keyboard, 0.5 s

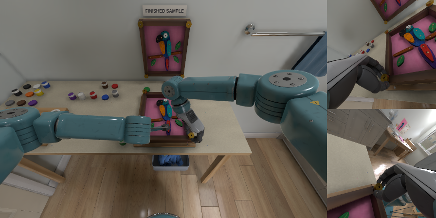R 115 490 287, 0 100 0, 65 0 -76, 18, tips 15 30 124, 24 64 125, 6 62 124. L -105 489 285, 0 100 0, 50 0 -86, 19, tips 15 -30 124, 24 -64 125, 6 -63 125. Base. Head 0 49. Camera 554, 0 75 66, 100 0 0

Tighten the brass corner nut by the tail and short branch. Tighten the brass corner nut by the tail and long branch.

R> w1 e40 x16 thumb 1 1 0 index 0 -1 0 middle -1 -1 1 L> w1 e40 x16 thumb 1 -3 -1 index 0 3 -1 middle 0 2 1
